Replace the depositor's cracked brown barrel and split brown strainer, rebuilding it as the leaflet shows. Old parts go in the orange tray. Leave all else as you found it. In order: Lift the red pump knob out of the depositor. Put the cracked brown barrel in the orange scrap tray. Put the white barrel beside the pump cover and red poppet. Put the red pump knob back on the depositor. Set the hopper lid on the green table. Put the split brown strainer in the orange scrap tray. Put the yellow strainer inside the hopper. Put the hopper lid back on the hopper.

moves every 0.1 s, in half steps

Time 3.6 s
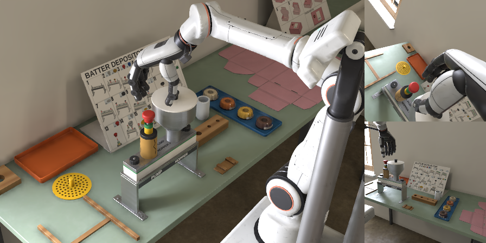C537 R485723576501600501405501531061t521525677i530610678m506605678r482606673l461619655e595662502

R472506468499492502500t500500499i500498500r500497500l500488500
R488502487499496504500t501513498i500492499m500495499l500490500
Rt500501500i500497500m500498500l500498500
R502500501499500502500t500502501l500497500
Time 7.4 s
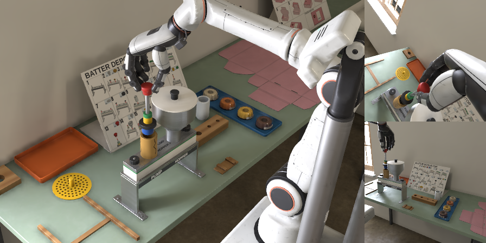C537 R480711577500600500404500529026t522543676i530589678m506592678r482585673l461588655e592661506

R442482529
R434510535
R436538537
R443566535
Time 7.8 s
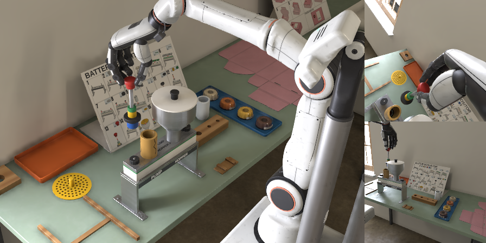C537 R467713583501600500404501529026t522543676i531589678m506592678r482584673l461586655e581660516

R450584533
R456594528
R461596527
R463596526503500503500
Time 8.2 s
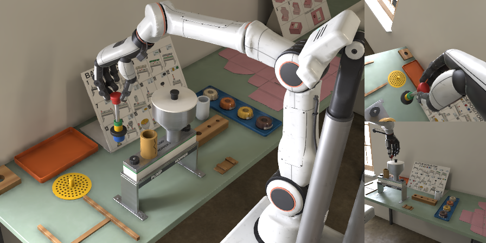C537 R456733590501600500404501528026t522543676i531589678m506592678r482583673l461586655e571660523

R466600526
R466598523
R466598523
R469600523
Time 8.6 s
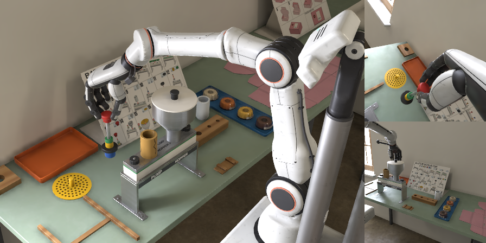C537 R448754595501600500404501528026t522543676i531589678m506592678r482583673l461586655e561663531

R473598522
R480588517
R485576511
R495554506
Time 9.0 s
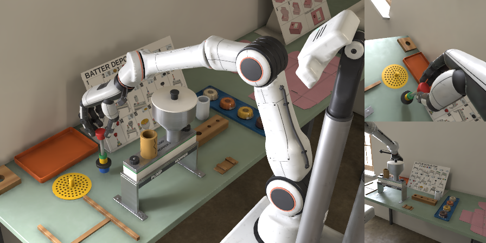C537 R442774599501600500404501528026t522543676i531589678m506592678r482583673l461586655e551667538

R502534501
R504514498t503527491m500487495
R504506498
hold
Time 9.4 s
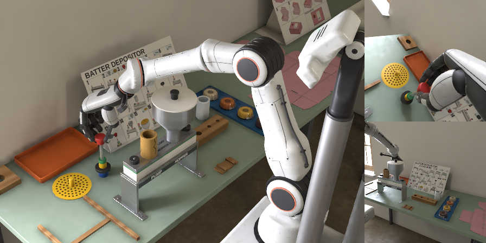C537 R442778599500600501404500528026t522543676i531589678m505591678r482583673l461586655e550668539

hold
R504502498t502521494i499487496m501491497
R504500498t501507498i499496499m500497499
Rt500499500i500501500m500501500r500501500l500501500
Rt500499500i500501500m500501500r500502500l500502500
Rt500499500i500502500m500502500r500503500l500503500
Rt500498500i500502500m500502500r500503500l500503500
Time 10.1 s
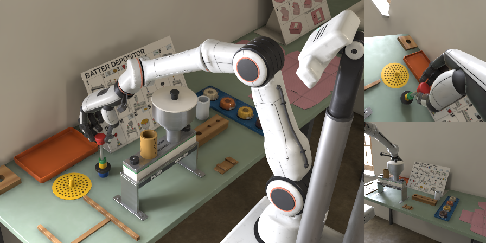C537 R442778599500600501404500528030t522540676i531591678m505593679r482585673l461588655e550668538

Rt500495500i500507500m500506500r500507500l500507500
R503498500t500488500i500512499m500510499r500512500l501514500
Ri500510500r500513500l500514500
Rt500495501i499506500r500512500l500511500
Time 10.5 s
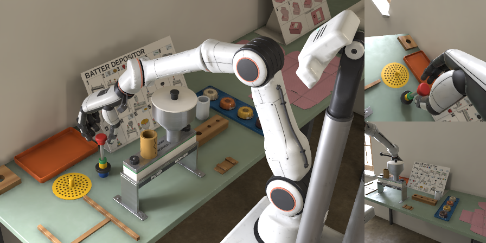C537 R442778599500600501404500529050t521530676i531602678m505602678r482597673l462602655e550668538

Rm500501500
Rt500501500
hold
R503496497
hold
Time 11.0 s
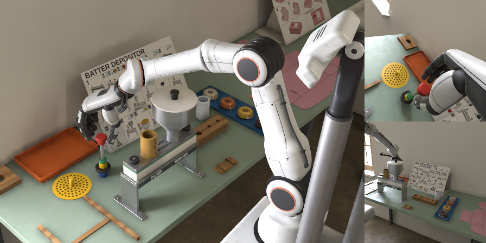C537 R442778599500600501404500529052t521530676i530603678m505604678r482604673l461606655e550668538

hold
hold
R503482500
R503466500
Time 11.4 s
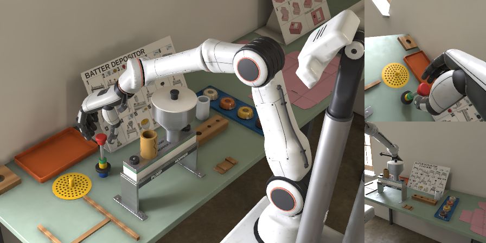C537 R442777599500600501404500529052t521530676i530603678m505604678r482604673l461606655e551668538

R508454497501500498500
R514454491503500497500t500497500i500503500m500503500r500503500l500504500
R523444480503500497500t500493500i500507500m500507500r500507500l500507500
R534434471504500495500
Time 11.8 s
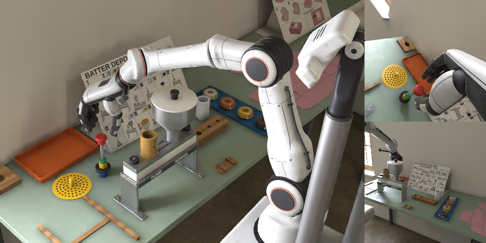C537 R445766597502600502404501529058t521527676i530606678m505607678r482607673l461610655e556665534

R546430463504500493500
R555432455502500491500
R561434452504500493500
R565442451504498493500
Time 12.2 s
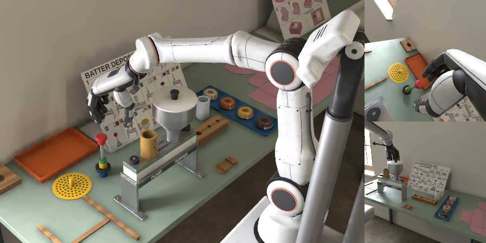C537 R456752588506600506404504529066t521523676i530610678m505610678r482611673l461613655e569661524

R575458448504498490500
R582476449504500490500
R581492457502500491500
R576502465502498491500
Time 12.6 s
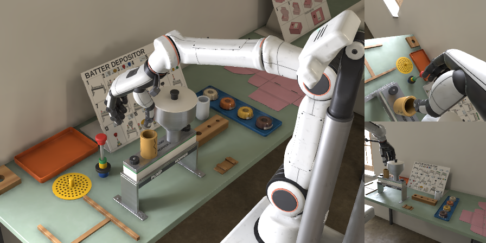C537 R473746578510599510404507529066t521523676i530610678m505610678r482611673l461613655e585660513

R560506481
R543506490500500494500
R524506497
hold
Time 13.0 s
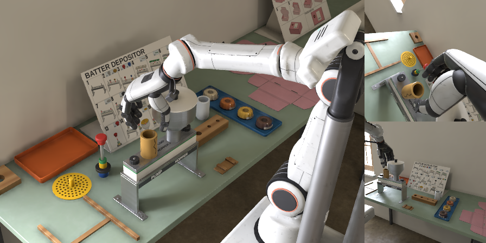C537 R482747575513599511405509528066t521523676i530610678m505610678r482611673l461613655e592661508

hold
hold
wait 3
R500500500
hold
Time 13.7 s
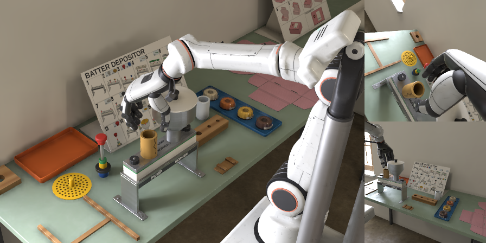C537 R482747575514599510405510528066t521523676i530610678m505610678r482611673l461613655e592661508

hold
hold
R502512501
R504524501
R504538501
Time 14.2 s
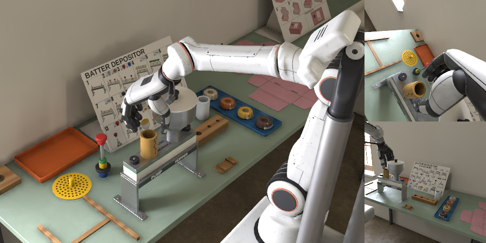C537 R482750575514599510405510528066t521523676i530610678m505610678r482611673l461613655e591661509

R502542501t500504500i500497500m501498500r500497500l500498500
R502540501t500510500i500492500m501492500r500492500l500493500
R501526498500500500500t500513500i500488500m500488500r500488500l500489500
R503514500t500511500i500488500m500488500r500488500l500489500
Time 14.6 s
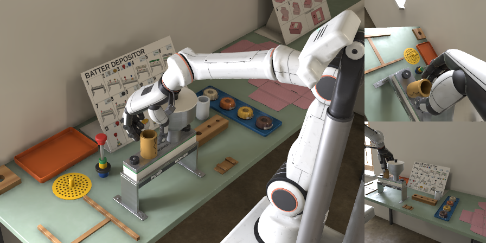C537 R483758575514598510405511528050t521532676i530603678m506603678r482603673l461606655e590660510

Rt500500499i500499500m500501500r500496500l500496500
R503500500t501510498i500497499m500501499
Rt502522494i500491497m500498498
Rt502526493i499486496m500494498r500501500
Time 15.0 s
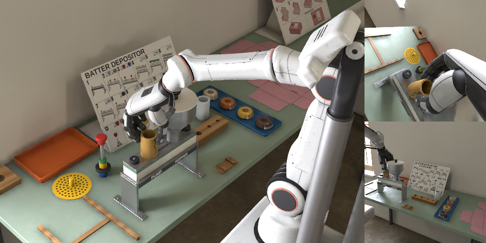C537 R483758575514598510405511528045t522535676i530602678m506603678r482599673l461602655e590660510

Rm500492498
Rt501524494i499482496m501488497r500497500l500497500
hold
hold
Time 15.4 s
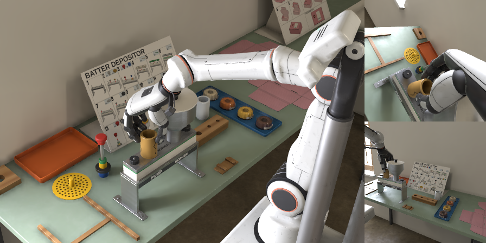C537 R483758575514598510405511528043t522537676i530601678m506602677r482597673l461600655e590660510

Rt502525493
R502496501
R500482500
R496468502
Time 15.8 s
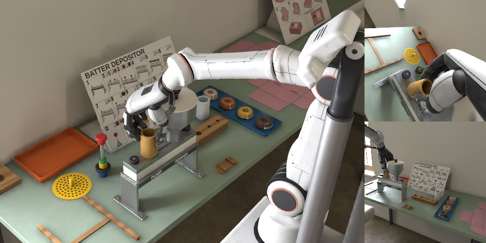C537 R482756576514598510405510528043t522537676i530600678m506602678r482596673l461599655e590660510

R481460507
R461462517
R439470537
R424480553
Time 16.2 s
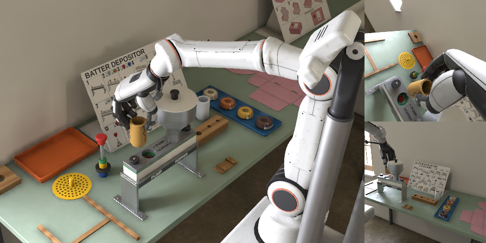C537 R472749581514598510405511528043t522537676i530600678m506602678r482596673l461599655e584660514

R418490566
R422496573502500501500
R426500578
R427504580503500503500
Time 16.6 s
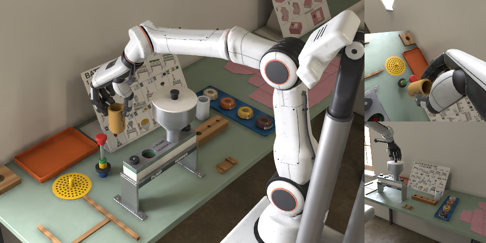C537 R454749597515598510405512528043t522537676i530600678m506602678r482596673l461599655e564662527

R427510580
R428516575
R431532570503500503500
R433548564
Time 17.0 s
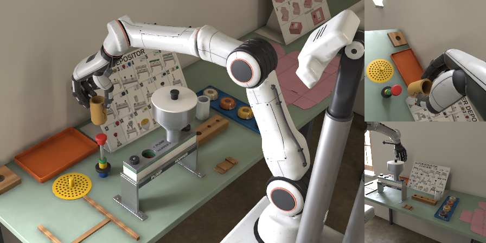C537 R438755612516598510405513528043t522537676i530600678m506602678r482596673l461599655e547670540

R441566552
R446578543505500504500
R449586537
R451588534
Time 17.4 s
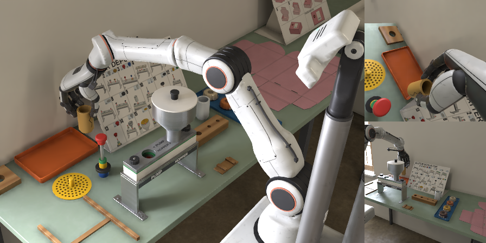C537 R426772622516598511405512528043t522537676i530600678m506602678r482596673l461599655e533681550

R457586534
R461580532
R471562527
R481542518
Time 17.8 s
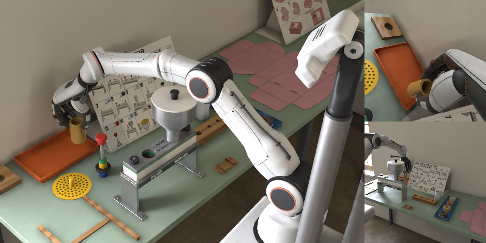C537 R418789628516598511405512528043t522537676i530600678m506602678r482596673l461599655e523694557

R492516509
R500502503
hold
R503498500502500501500
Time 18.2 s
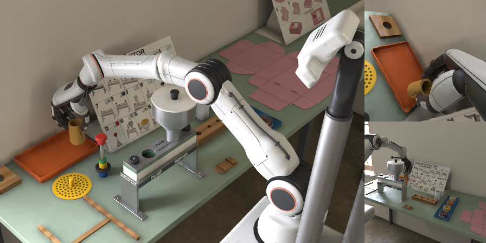C537 R417790629514598512405511529043t522537676i530600678m506602678r482596673l461599655e523695558

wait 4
R501496498
hold
R504496498
hold
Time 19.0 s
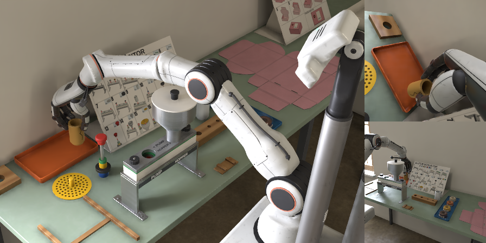C537 R417790629514598512405510528043t522537676i530600678m506602678r482596673l461599655e523695558

R503496500
hold
R503504503
R506514505
R506526505
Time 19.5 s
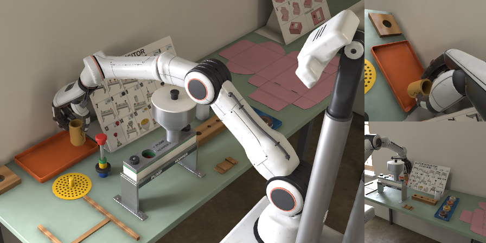C537 R418792629514598512405510529043t522537676i530600678m506602678r482596673l461599655e523695558

R503532503
R502532501
R503524500
R503512500
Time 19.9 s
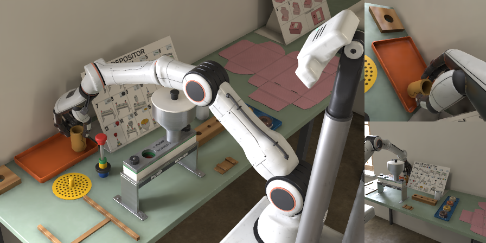C537 R418799630514598512405511529043t522537676i530600678m506602678r482596673l461599655e521698559

R501502498
hold
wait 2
R503500500t500513497i499492498m500495498
R503502500t501500500i500499500m500499500
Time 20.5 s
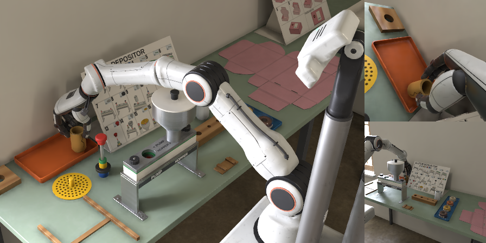C537 R418799630514598512405510529043t522537676i530600678m506602678r482596673l461599655e521698559

Rt500499500i500501500m500501500r500501500l500501500
Rt500499500i500502500m500502500r500502500l500502500
Rt500499500i500502500m500502500r500503500l500503500
Rt500498500i500503500m500503500r500504500l500504500
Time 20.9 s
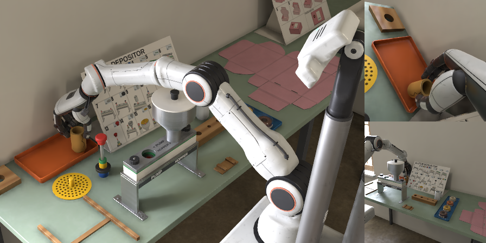C537 R418800630514598512405510529048t522534676i530603678m506604678r482598673l461601655e521698559

Rt500489500i500508500m500508500r500512500l500512500
Ri500506500m500507500r500512500l500511500
Rm500503500r500508500
Rt500497501
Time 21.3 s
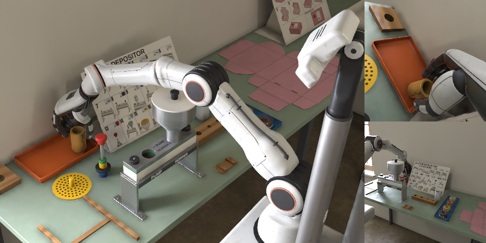C537 R418800630514598512405510529065t522524676i530610678m506611678r482611673l461613655e521698559

R503488500
R503470500
R504454498
R508450494
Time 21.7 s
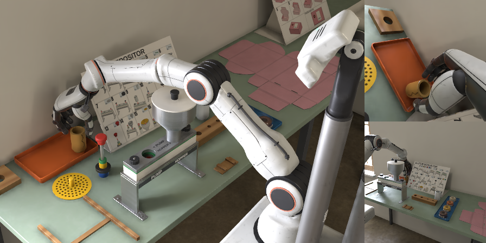C537 R418796630514598512405510529065t522523677i530610678m506611678r482611673l461613655e522696558

R517448483499500502500
R532440470497500503500
R550436461497498503500
R568438459497498503500
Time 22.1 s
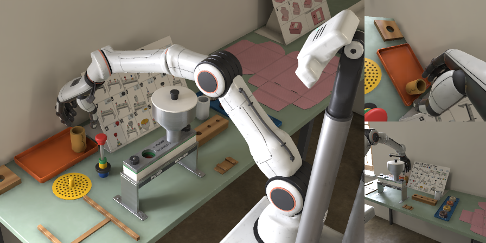C537 R424782624512599512404508528065t522523677i530610678m506611678r482611673l461613655e530685553

R580448472
R589460499496498502500
R592474525
R594484548496498502500
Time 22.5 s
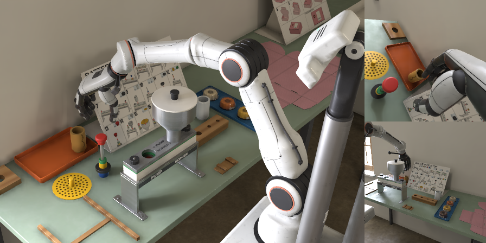C537 R442773623509599511404506527065t522523677i530610678m506610678r482611673l461613655e544674548

R596490558495498503500
R595494562
R590494564496500502500
R589496565496498502500
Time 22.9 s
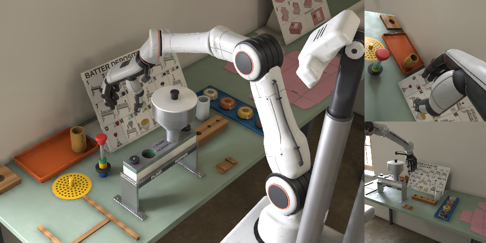C537 R461772636506599508403504525065t522523677i530610678m506610678r482611673l461613655e553672551

R591500566
R591504566497500500500
R590510564497500503500
R589516562497498503500
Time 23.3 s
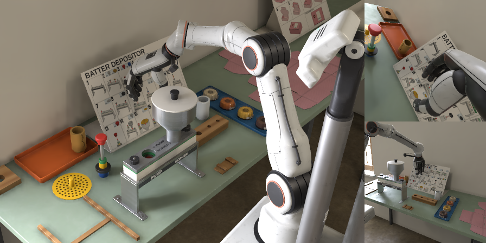C537 R480773650503600506403502524065t522523677i530610678m506610678r482611673l461613655e558673557

R589520560497498503500
R589524560497498503500
R589524560
R587526558497500500500
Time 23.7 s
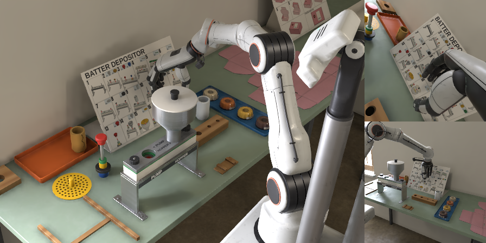C537 R499778664500600504403500522065t522523677i530610678m506610678r482611673l461613655e563677566

R589526560496498502500
R589526560497498503500
R584526556497500503500
R578526553499500502500
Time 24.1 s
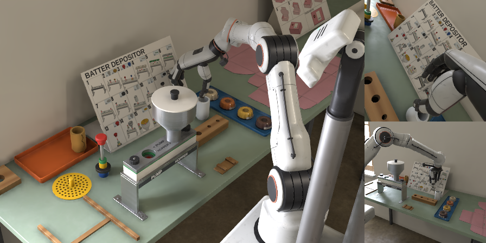C537 R518784677498600501402498521065t522523677i530610678m506610678r482611673l461613655e570685578

R567524545499498502500
R552518532
R529510518
hold
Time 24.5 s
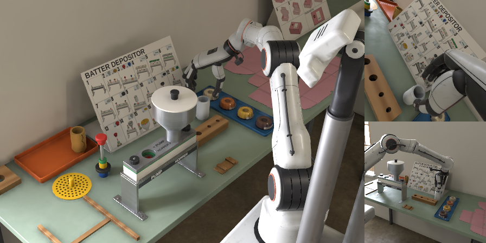C537 R529788685497600500402497520065t522523677i530610678m506610678r482611673l461613655e574693585

R501498498
hold
hold
hold
hold
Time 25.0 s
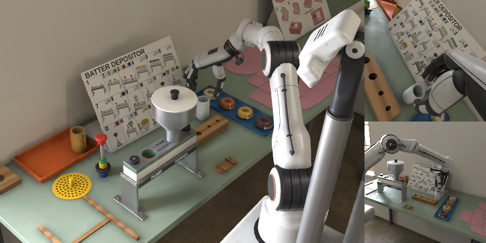C537 R529788685497600500402497520065t522523677i530610678m506610678r482611673l461613655e574693585

R497496495
hold
hold
hold
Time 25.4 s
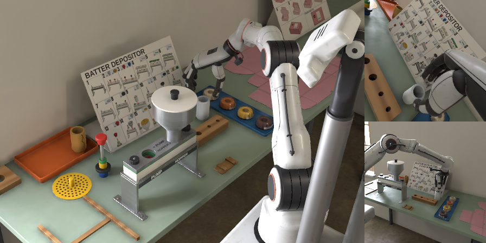C537 R529788685497600501402497520065t522523677i530610678m506610678r482611673l461613655e574692585

R504510495
R505524497
R505538497500500503500
R503544497t500504500i500498500m500498500r500497500l500498500
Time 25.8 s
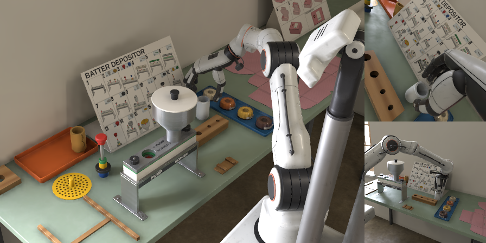C537 R530795685496600500402496520065t522523677i530610678m506610678r482611673l461613655e574694586

R500540497t500509500i500492500m500492500r500491500l500493500
R500528497t500513500i500488500m500488500r500488500l500489500
R500510497t500511500i500488500m500488500r500489500l500489500
Rt500502499i500499500m500501500r500497500l500495500
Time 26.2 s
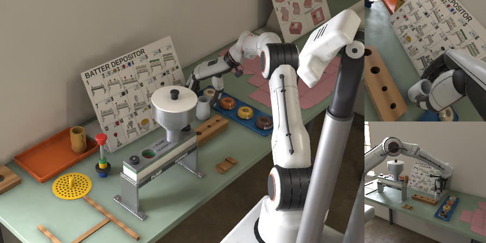C537 R529800685496600500402496520045t522533677i530599678m506601678r482599673l461603655e574696588

R500498497t501512497i499497499m500500499
Rt502524493i499492497m500497498
Rt502528492i499486496m500493497
Rt501524493
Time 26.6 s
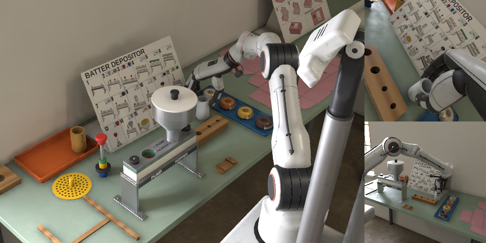C537 R529800685496600501402496520042t522538675i530601678m505603677r482599673l461601655e574696588

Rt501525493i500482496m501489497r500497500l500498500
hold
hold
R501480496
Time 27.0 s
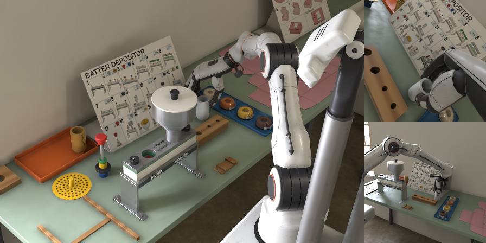C537 R529800685496600500402496520042t522537676i531600678m506602677r482596673l461599655e574696588

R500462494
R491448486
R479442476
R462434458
